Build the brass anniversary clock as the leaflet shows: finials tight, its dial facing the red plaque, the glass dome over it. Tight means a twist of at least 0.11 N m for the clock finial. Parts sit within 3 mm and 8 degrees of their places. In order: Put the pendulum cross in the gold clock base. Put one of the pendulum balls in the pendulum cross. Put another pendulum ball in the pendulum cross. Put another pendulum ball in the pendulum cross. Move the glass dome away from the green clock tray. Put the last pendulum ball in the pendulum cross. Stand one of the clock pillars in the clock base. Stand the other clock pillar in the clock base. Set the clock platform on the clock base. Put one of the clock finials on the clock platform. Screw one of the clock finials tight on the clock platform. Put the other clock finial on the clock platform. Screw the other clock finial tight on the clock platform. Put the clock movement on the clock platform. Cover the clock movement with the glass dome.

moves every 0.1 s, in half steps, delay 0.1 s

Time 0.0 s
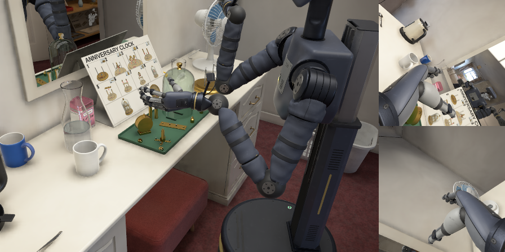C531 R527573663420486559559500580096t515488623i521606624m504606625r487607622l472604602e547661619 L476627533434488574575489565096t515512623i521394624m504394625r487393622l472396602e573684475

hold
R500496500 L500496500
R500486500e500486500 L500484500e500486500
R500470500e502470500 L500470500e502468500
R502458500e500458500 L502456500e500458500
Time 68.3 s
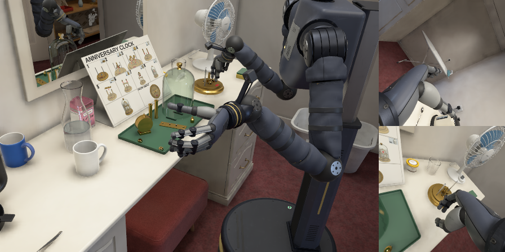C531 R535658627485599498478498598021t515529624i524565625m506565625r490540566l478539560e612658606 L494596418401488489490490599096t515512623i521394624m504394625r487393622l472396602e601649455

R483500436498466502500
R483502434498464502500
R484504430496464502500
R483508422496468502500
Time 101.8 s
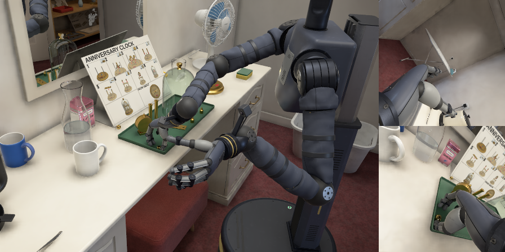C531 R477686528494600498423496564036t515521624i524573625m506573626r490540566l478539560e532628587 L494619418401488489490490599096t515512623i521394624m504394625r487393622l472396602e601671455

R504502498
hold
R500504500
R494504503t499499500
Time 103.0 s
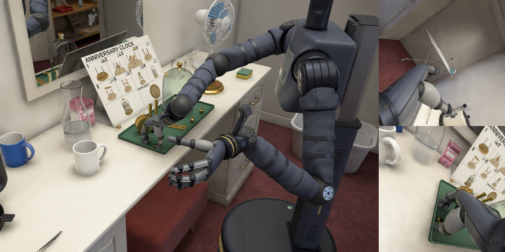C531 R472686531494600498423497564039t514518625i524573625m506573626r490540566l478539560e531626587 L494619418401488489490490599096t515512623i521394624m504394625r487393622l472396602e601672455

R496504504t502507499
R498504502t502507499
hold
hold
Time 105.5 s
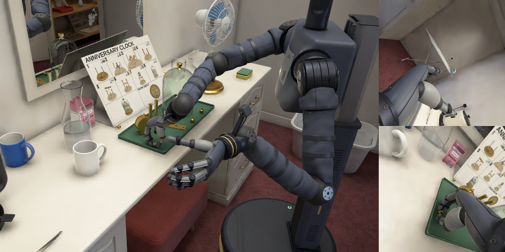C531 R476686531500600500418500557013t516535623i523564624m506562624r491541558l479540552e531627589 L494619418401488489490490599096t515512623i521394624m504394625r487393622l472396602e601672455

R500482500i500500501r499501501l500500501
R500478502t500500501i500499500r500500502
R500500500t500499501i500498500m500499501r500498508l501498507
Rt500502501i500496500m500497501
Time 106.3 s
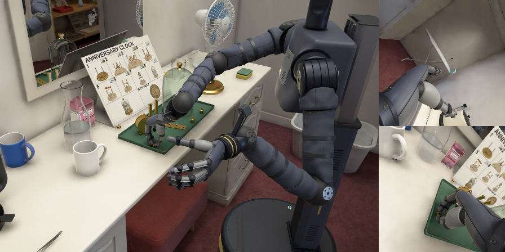C531 R476684531500600500418500557007t515537625i523560625m506558625r490540566l479539560e531626590 L494619418401488489490490599096t515512623i521394624m504394625r487393622l472396602e601671455

R500500502t499500500i500496500m500501500
R501492508t500503499i500499500m500498499
R503480516t500507497i500498499m500496498r500500499l500500499
R502470520498496500500t501509497i499498499m500495498r500500497l500500497
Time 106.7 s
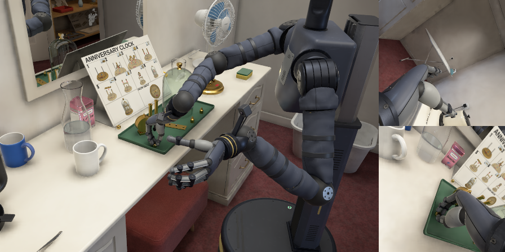C531 R476683532500600500418500557003t515538625i524557625m506556625r490540566l479539560e530625592 L494619418401488489490490599096t515512623i521394624m504394625r487393622l472396602e601672455

R503466516496492502500i499498499l501500497
R501474506494486503500t500497502i500499501m500499501r500500501l500500501
R500486498494482505500t499499502i501497501m500497501
R499502494494482503500l500500502
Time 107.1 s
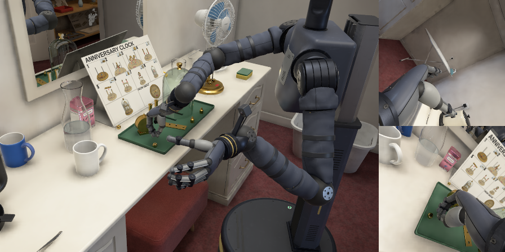C531 R476677534498600497413500550000t516542624i523555625m507553625r490540565l479539558e529624599 L494619418401488489490490599096t515512623i521394624m504394625r487393622l472396602e601672455

R499514494494484501500t500501500i500499500m500499500
R498514498494490501500t500507498i499497499m499497499r500500499l501500499
R500506500t501511496i499495498m499495497r500500497l501500497
Ri499495498
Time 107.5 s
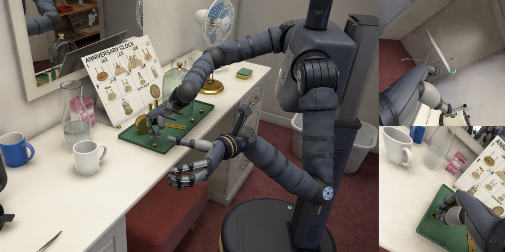C531 R476679533497600492409500541000t515543624i524553626m506552626r490540565l479539559e529625602 L494619418401488489490490599096t515512623i521394624m504394625r487393622l472396602e601672455

Rr500500497l501500497
Rm500497498l500500498
R500500500t500503499i500503501m500495496r500500498
Rt499485503i501518504m499489485r500500499
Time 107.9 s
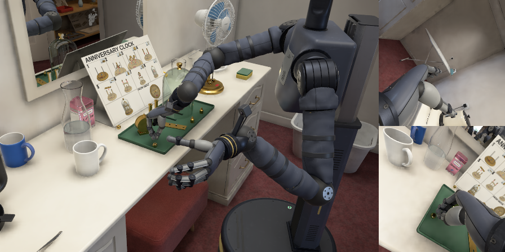C531 R476679533497600492409500542000t516544624i524554626m506551624r490540561l479539555e529626602 L494619418401488489490490599096t515512623i521394624m504394625r487393622l472396602e601672455

Rt498465503i498537503m498486468r500500502l500500501
Rt497450499i493541499m499493458l500500502
Rt501461498i493533496m501503465l500500504
Rt501474496i495520495r500500502
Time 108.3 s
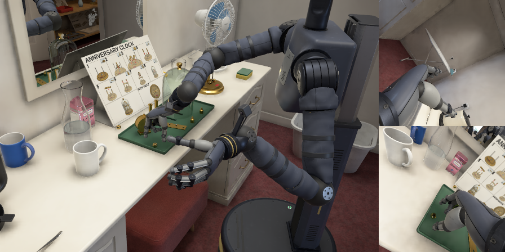C531 R476679533497600492409500542060t515495625i518599626m505542578r490540564l479539558e529626602 L494619418401488489490490599096t515512623i521394624m504394625r487393622l472396602e601672455

Ri496510497r500500502
hold
Rt500498499r500501501
Rt500506501i500497501
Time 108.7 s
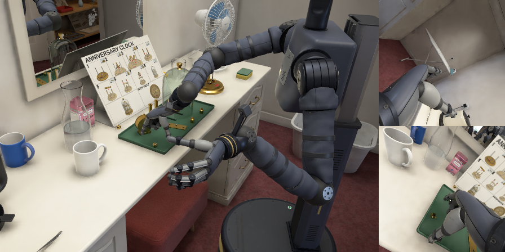C531 R476679533497600492409500542071t515489623i515606624m506543574r490540565l479539559e529626602 L494619418401488489490490599096t515512623i521394624m504394625r487393622l472396602e601672455

R500506500498496502500t500515501i500489502
R502514502496490502500t500515499i500489502e500502518
R502518504496488502500t500512494i500487498
R500516504496490502500t500511488i500490493
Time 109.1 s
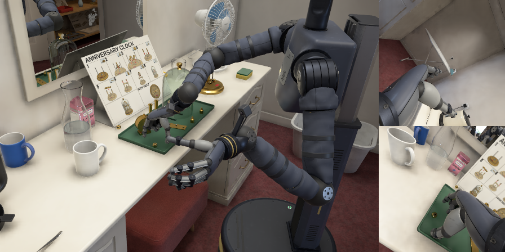C531 R476681533496599490407500536048t515505622i515593626m506543574r490540566l479539559e529626605 L494619418401488489490490599096t515512623i521394624m504394625r487393622l472396602e601671455

R500512500t501511485i500489487
R500504500498498500500t501511488i501489484
Rt501513493i501490489
Rt501509497i502490494
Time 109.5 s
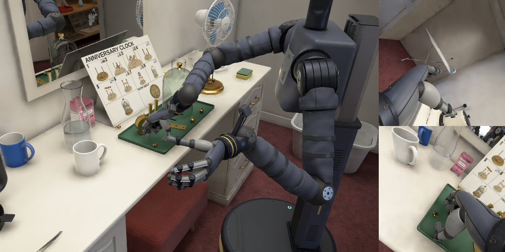C531 R476683533496599488406500534023t516521607i516576608m506543574r490540566l479539559e530627607 L494619418401488489490490599096t515512623i521394624m504394625r487393622l472396602e601671455

Rt501505499i501491499
Rt500500499i500495500
Rt500499500i500495500
hold
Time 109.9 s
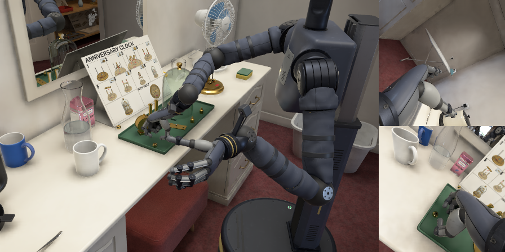C531 R476683533496599488406500534018t517523606i517569608m506543574r490540566l479539559e530627607 L494619418401488489490490599096t515512623i521394624m504394625r487393622l472396602e601671455

Rt500503500
Rt500504500
R500506498t500501500i500498500
R498520496t500502499i500496499m500500497r500500498l500500498
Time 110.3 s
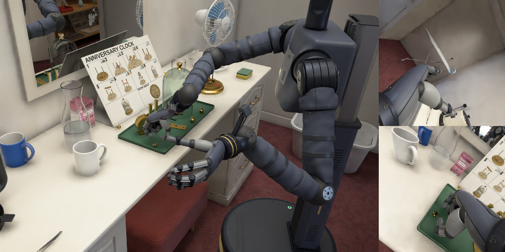C531 R476683533496599488406500534014t517526606i517566608m506543574r490540566l479539559e530627606 L494619418401488489490490599096t515512623i521394624m504394625r487393622l472396602e601671455

R497530494t500499500i500499500m500501500r500500501l501500500
R497532494502500502500t500503499i500498499m500500499r500500499l500500499
R498526496t501501500i500502500m500500502r500500501l500500501
R500520496
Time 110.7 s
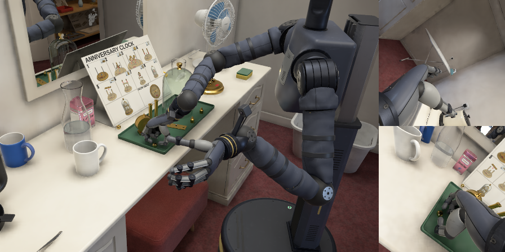C531 R475689532495599489406499534011t517528606i518565607m506543573r490540565l479539559e531630604 L494619418401488489490490599096t515512623i521394624m504394625r487393622l472396602e601671455

R500514498
R500508498t500500501
hold
hold
Rt500503501i500497501
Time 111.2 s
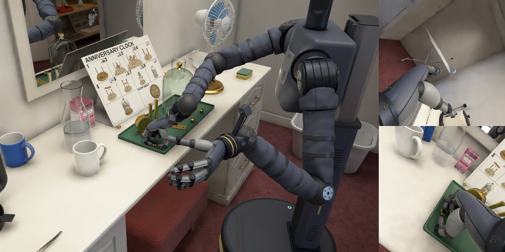C531 R475691531495599489406499534012t517528606i518566607m506543574r490540566l478539559e531631603 L494619418401488489490490599096t515512623i521394624m504394625r487393622l472396602e601671455

Rt500505500i500496500
Ri500495500
R498504502i500495500
Ri500495500
Rt500498500i500499500
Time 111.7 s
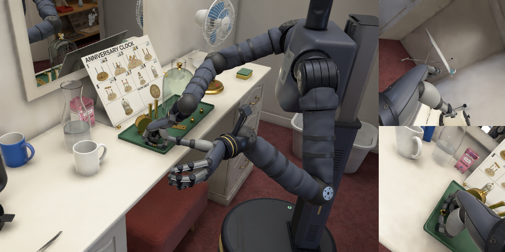C531 R475691531495599489406499534006t517531606i518562608m506543574r490540566l478539559e531631603 L494619418401488489490490599096t515512623i521394624m504394625r487393622l472396602e601671455

Rt501501499i501497498m500500498r500500498l501500498
R500502500m500500497r500500497
R500498500t501504499i501496499m500500497l501500497
R500490500m500500497r500500497
